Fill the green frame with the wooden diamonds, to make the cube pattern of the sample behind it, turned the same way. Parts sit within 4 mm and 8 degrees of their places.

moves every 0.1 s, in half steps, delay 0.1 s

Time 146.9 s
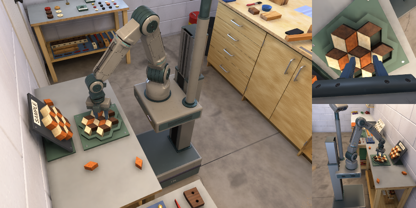C545 R432730456500600499600500492042e489614489

R477494612500498500500
R476498621502498499500
R476500621502496499500
R476500620
R477500619500498500500
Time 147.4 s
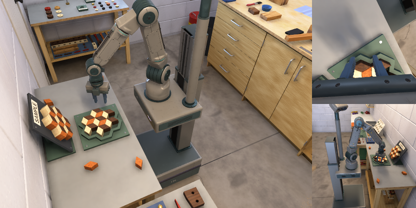C545 R426729485500600499600500494042e488611502

R476500620501498502500e491498519
R476500621
R477500619502496499500
R476500620
R476500620
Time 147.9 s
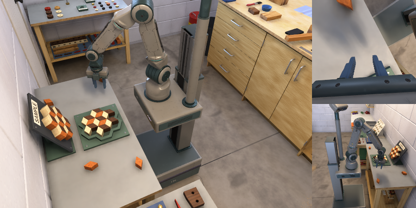C545 R420729515500600499600500497042e485610507

R476500620501498502500
R476504620501496502500
R477512612
R481524582e436524504
R490532548500498500500
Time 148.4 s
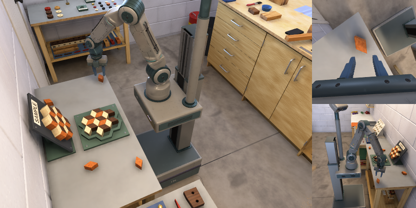C545 R415730542499600499600501499042e473613511

R495524519
hold
R500502500
hold
R500500500
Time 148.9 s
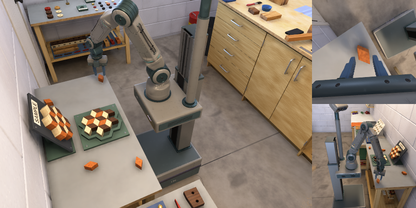C545 R413734549500600499600500499042e466616511

R500506500
R500518500502498499500
R500526500
R500520500
R500510500
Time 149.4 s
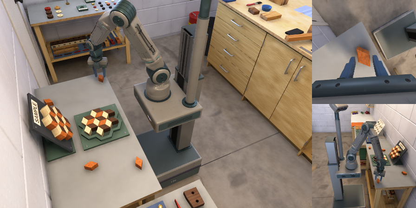C545 R413738549500600500600500500042e463617511

hold
hold
hold
R500500500500500500480
hold
hold
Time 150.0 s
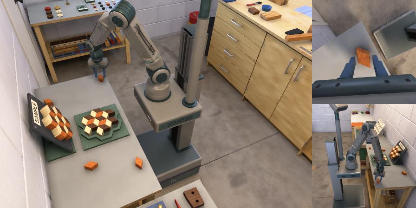C545 R413739549500600500600500500040e462618511

hold
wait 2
R500484500
R502468495500502500500
R509450474501512502500
R518444451500524500500
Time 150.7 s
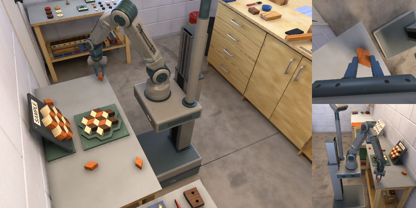C545 R413735548500600500600500499030e465617511

R526450423500532500500
R532466408500536500500
R534482398500536500500
R535492395499538498500
R535496395499538498500
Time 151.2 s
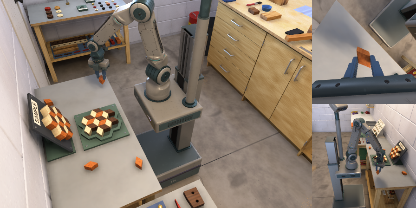C545 R421726527499600501596501471030e485610511

R535500395498538501500
R535500395498538501500
R535500395497540499500
R533500396499540498500
R535500395500538500500
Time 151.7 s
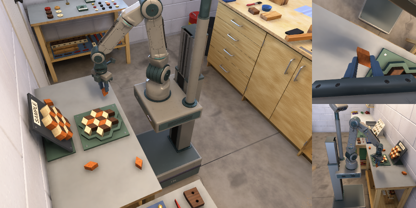C545 R429725500500600500581500441030e494608514

R535500395500538500500
R535500395498538501500
R533500396497538499500
R532500399497538499500
R527506416500536500500
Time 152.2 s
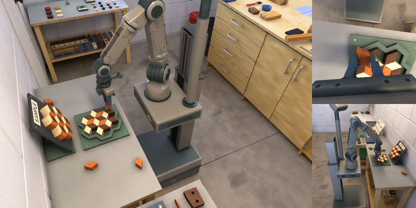C545 R438725474500600500558500419030e495609509

R520510441500530500500e503506462
R511508471498520501500
R504504489
hold
hold
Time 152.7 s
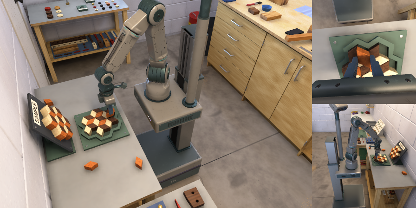C545 R442727464499600499542500409030e495610503

hold
R499502503499498498500
R498506501
R498512501
R500516500
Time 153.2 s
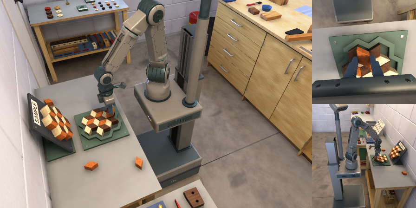C545 R442728464500600499543499410030e495610502

R500518500
R498522501
R498526501
R500524500
R500516500
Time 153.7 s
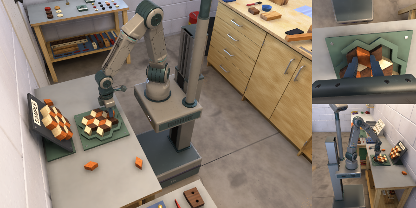C545 R442733464500600499543499410030e493611497

hold
hold
hold
R500500500502500499510
R500500500502500499508
R500500500500500500500
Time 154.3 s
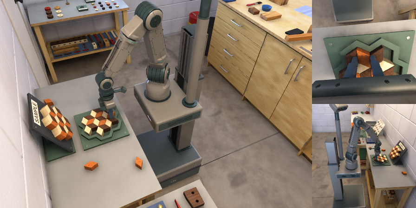C545 R442735464500600499543499410039e492612495

hold
hold
hold
R496486500
R486472504500502500504
